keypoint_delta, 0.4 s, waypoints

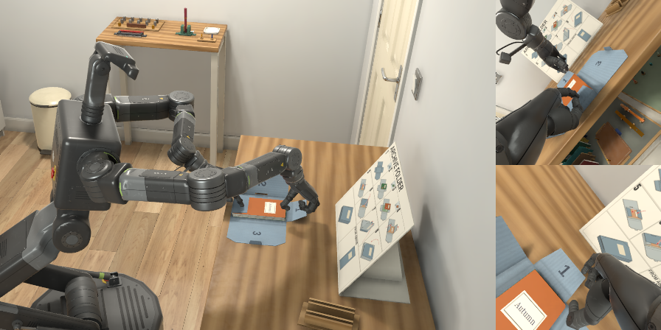R 205 1065 1436, -23 97 -5, 96 24 18, 36, tips 15 13 109, 15 84 111, 6 44 75, -10 40 66, -22 39 60. L -24 1086 1510, 28 96 8, -91 24 33, 0, tips 33 -78 95, 29 -109 121, 5 -40 64, -10 -38 59, -22 -38 55. Base. Camera 1098, 2 53 85, 100 -5 0

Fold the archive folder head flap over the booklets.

R492493502504500499495498498t500500500i501491499m500500499l500500500 L502506499493502504494503504t500500500i500512504m500500500r500500501l500500501 B500500500
